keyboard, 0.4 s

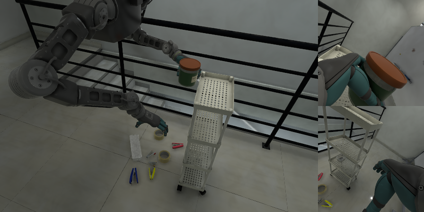R -13 737 677, -4 99 15, 99 6 -11, 96, tips 15 -24 117, 21 117 117, 4 118 118, -13 118 114. L 177 575 920, -4 35 -94, -100 4 6, 88, tips 15 10 123, 20 -93 125, 3 -93 125, -13 -92 121. Base. Camera 1491, 2 66 75, 100 -3 0

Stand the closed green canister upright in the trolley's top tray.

R> a2 f4 s5 q1 L> d94 r3 s5 q2 x15 thumb -1 1 1
